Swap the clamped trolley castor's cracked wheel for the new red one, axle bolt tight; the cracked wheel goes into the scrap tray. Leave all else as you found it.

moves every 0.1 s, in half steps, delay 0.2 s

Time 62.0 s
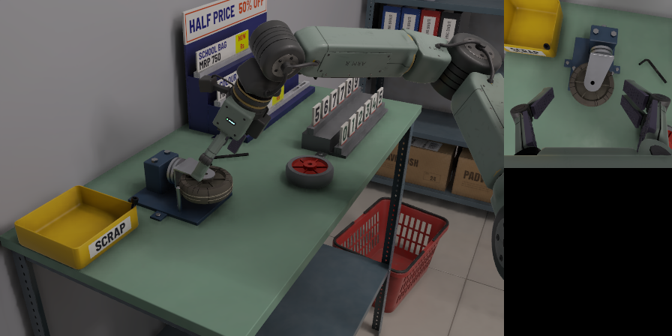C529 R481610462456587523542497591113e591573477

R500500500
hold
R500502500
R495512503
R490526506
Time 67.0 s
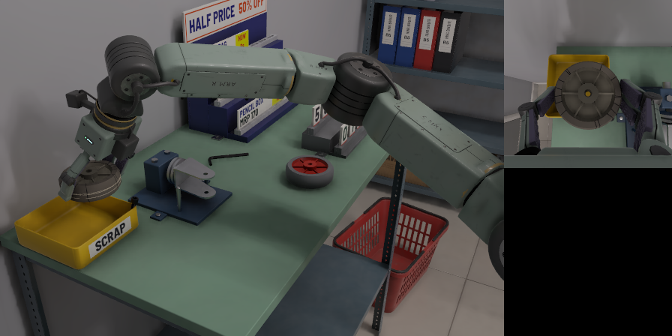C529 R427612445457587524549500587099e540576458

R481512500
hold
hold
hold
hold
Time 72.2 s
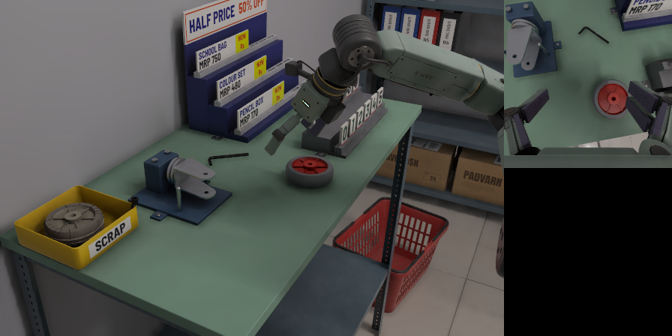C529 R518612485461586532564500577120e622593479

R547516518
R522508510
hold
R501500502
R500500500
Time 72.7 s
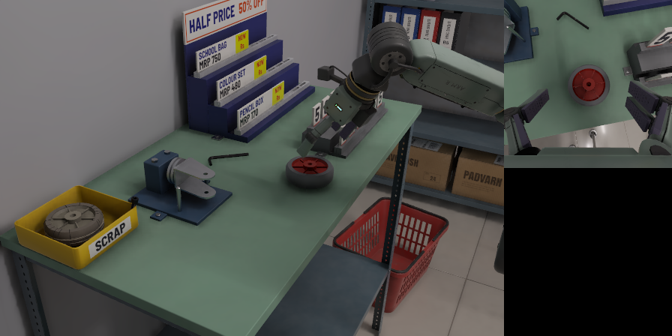C529 R531615490462587532565501576120e637601473

hold
R497510502
R491524505
R486544511
R482562513
R485566514
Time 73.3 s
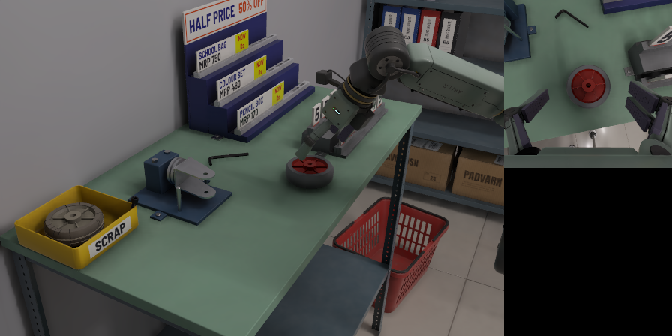C529 R530620491462587532565500576120e636603474

R487560510
R493540507
R496524505
R499512503
hold
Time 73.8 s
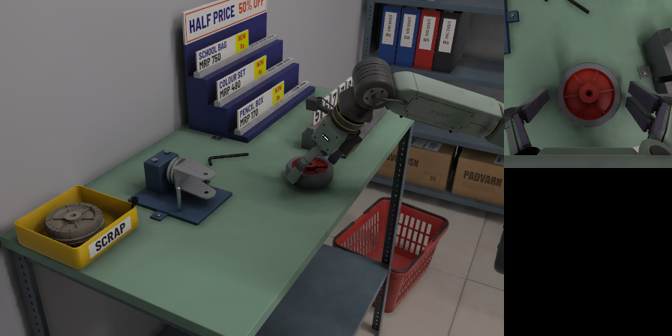C529 R527633494462587532565500576120e636609474

hold
hold
R500500500500500500468
hold
hold
hold
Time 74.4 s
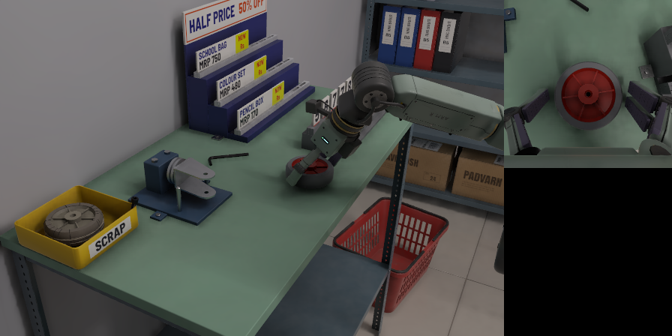C529 R527634494462587532565500576117e636610474

hold
hold
hold
hold
hold
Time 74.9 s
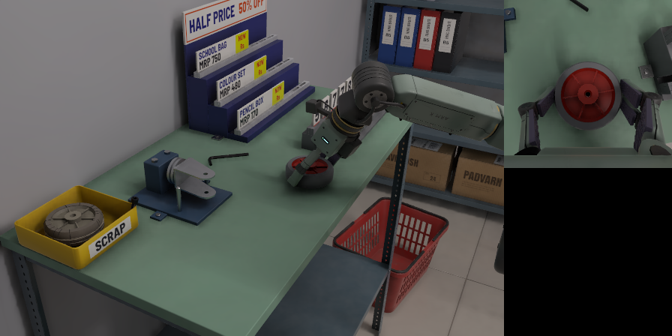C529 R527634494462587532565500576099e636610474

hold
hold
hold
R501492497
R504482495
R512468485500498500500
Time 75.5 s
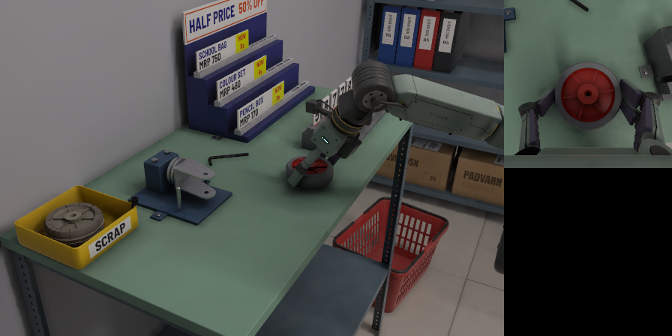C529 R527633494462587532565500576098e636610474

R516460473500494500500
R505460459500490500500
R483468449500486500500
R450482449500486500500
R425494450500486500500
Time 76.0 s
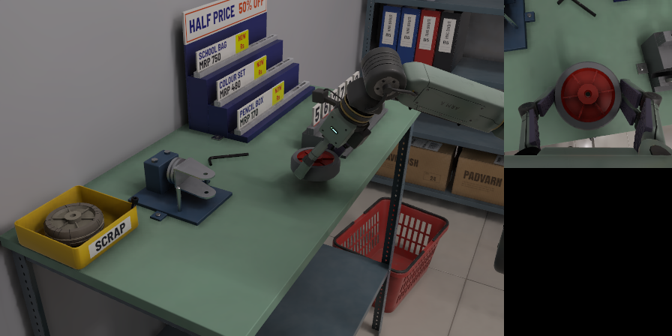C529 R528625486460587530560500580098e636606474

R408500451500486500500
R406502447500486500500
R417502438500490500500
R427502428500494500500
R439502425
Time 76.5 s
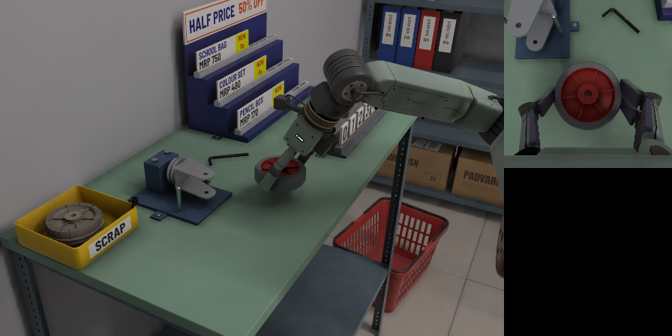C529 R509624474458587525551500586098e619601480

R447500429
R451500451499498503500
R455500476e449496501
R459500502e461506501
R465498515
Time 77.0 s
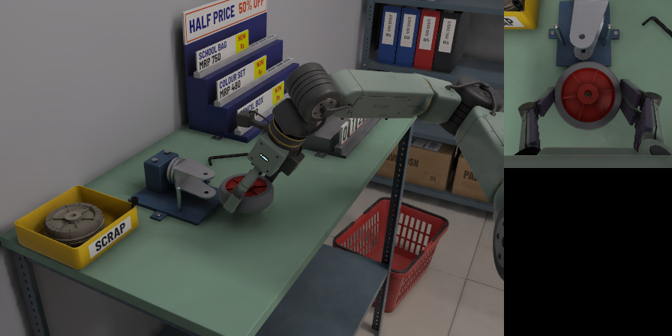C529 R492625458457587524549500587098e596595483

R473498517
R481498512
hold
R498500501
hold
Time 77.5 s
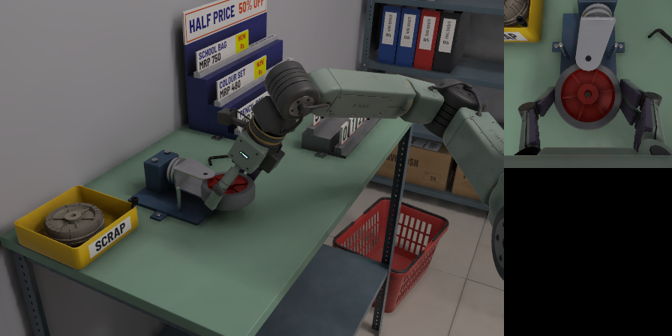C529 R486625460457587524549501587098e592595483

hold
R498500501
R494500506
R493498507
R490498506
R489498505
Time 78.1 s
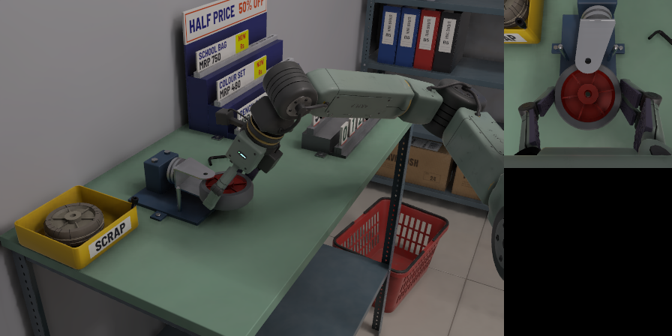C529 R485625461457587524549500587098e591595483

R490500506
R491500505
R491498505
R490498504
R490498506
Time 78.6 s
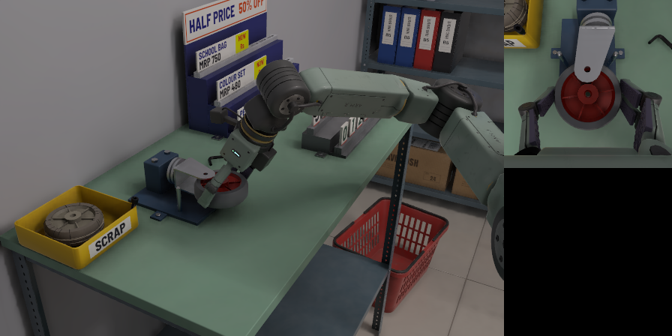C529 R483625463457587524549500587098e589595483

R490498506
R490498506
R491500505
R490500506
R490498506
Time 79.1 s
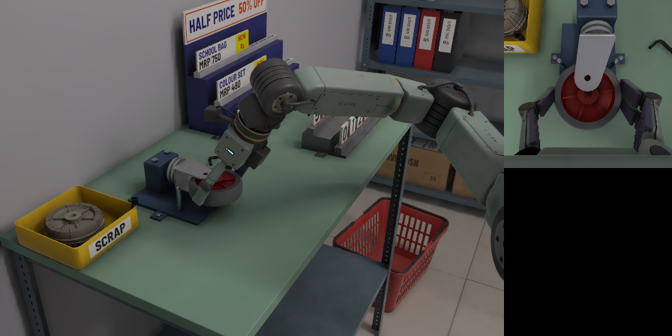C529 R480625464457587524549500587098e588595483

R489498505
R491500505
R491500505
R491498505
R491498505
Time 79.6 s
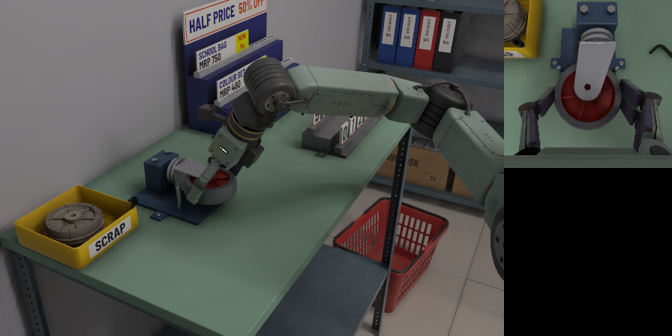C529 R477625466457587524549500587098e586595482

R493500504
R497500502
hold
R500498500
hold
R500500500500500500511
hold
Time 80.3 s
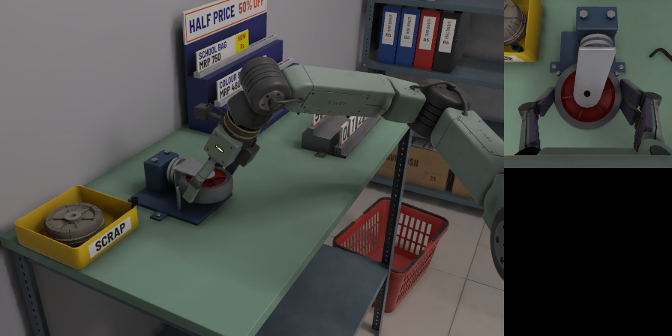C529 R476625467457587524549500587098e584595482

hold
hold
hold
hold
hold
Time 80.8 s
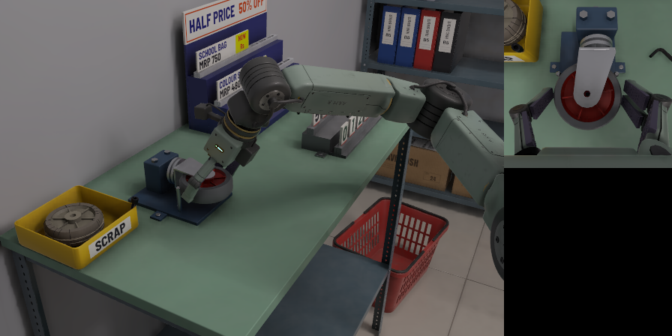C529 R476625467457587524549500587110e584595482

hold
R503488498
R505476497
R510458494502498499500
R508444490502494496460
R499444487505478492460
R482452483509458485460
R464468480515438479460
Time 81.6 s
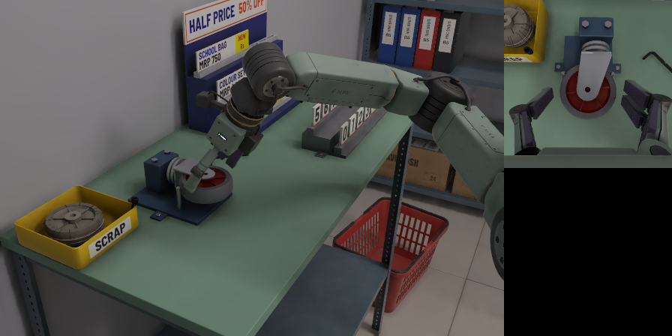C529 R477616465457587524546499589108e584589481

R450476477517420475460
R445484475517414475460
R442490475517410478460
R438500472516406481460
R438512472514410484461
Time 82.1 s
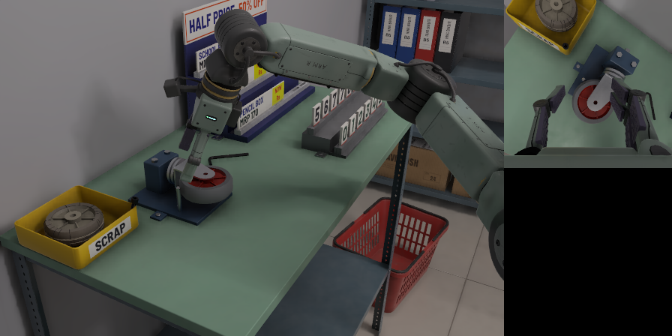C529 R468609460463592512492484598072e572584478

R438520472511412488500
R440522476509416492500
R453520482507434496500
R471514487505458497500
R486506492502478499500
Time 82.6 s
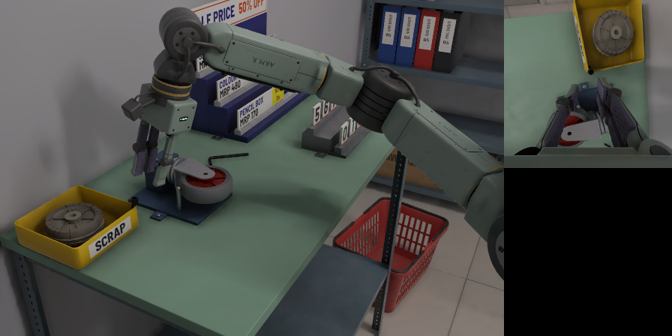C529 R452611453473596496422480559027e552585470

hold
R498500501501500502500
hold
hold
R499510498
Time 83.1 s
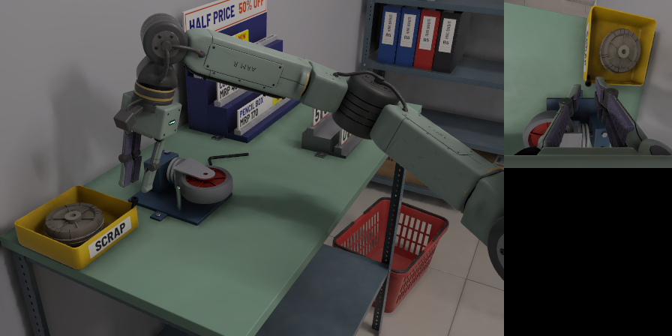C529 R448613451475597493412481542024e547586467

R496520498
R493530497502500499500
R493532497503500501500
R493526497
R496516500
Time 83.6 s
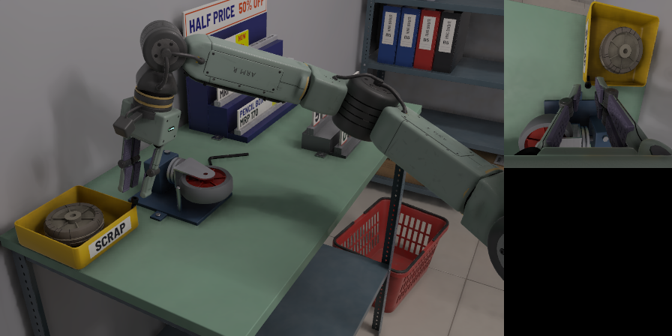C529 R447617451475597494412480542024e547588467

R497508499
hold
hold
hold
R500500500500500500484
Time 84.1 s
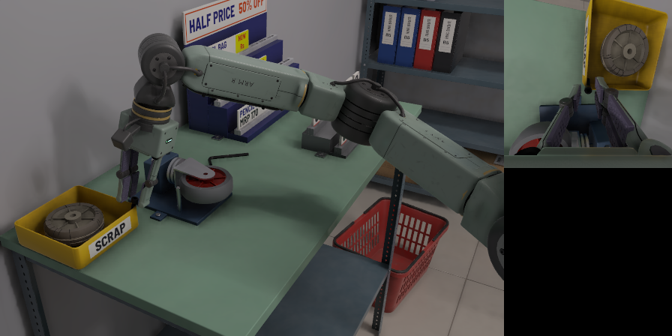C529 R446621451475597495412479542024e547590468

hold
hold
hold
hold
hold
R500500500500500500495
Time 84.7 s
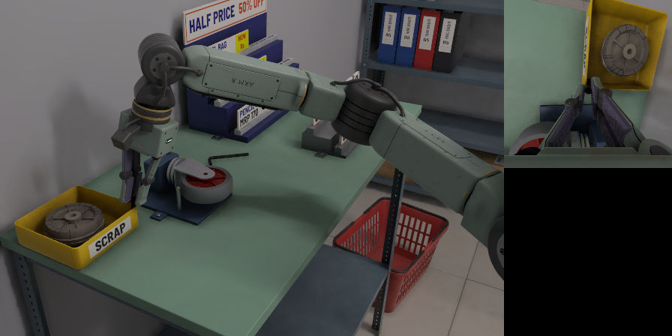C529 R446621451475597495412479542011e547590468

hold
hold
hold
hold
hold
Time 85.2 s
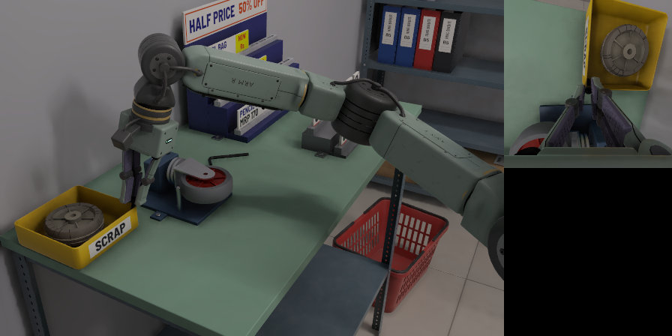C529 R446621451475597495412479542010e547590468

R500494500500498500500
R500484500502494499500
R500462500504484500500
R501444502508470502500
R506432501513452502500
R513432506516438499500
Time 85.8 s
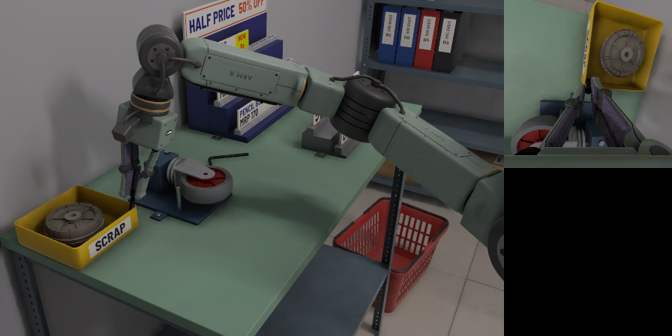C529 R446616451475597495409479535010e546588467

R525442513518426496500
R538458523520418490500
R551474529519410486500
R559482534519404486500e522474505
R564492535517404485500e531480512
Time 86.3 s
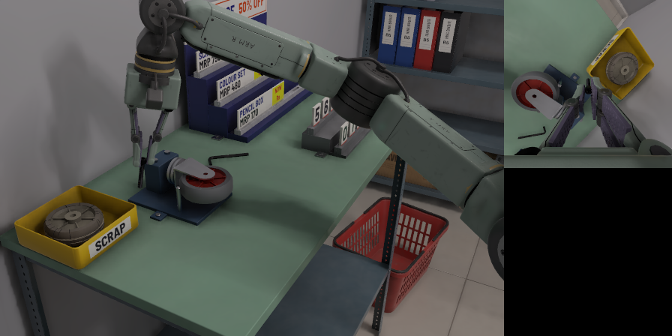C529 R454601455484599496408483464010e546579464

R568496538514402484500e536486516
R566500539510404486500e541482517
R560502536507414489500e541486517
R547502527504434491500e530494514
R531502516503458493500
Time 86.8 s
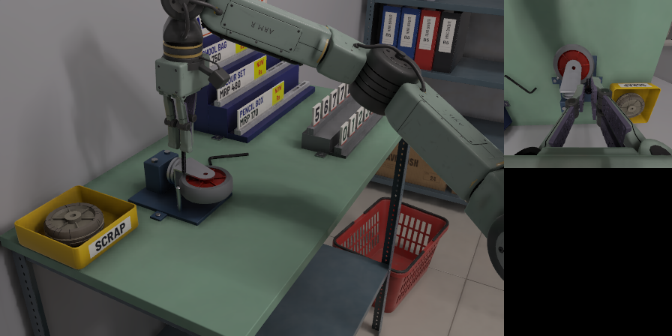C529 R469600463496600499458498409010e553575467

R514502508502478496500
hold
hold
hold
R503500501
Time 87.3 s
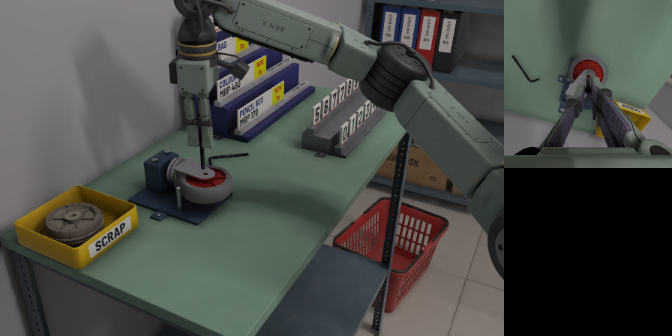C529 R475600467500600501484501401010e558574469

R507502500497500499500
R507506500497508499500
R503510501497524499500
R500512500500536500500
R500512500500540500500
R502510499500540500500
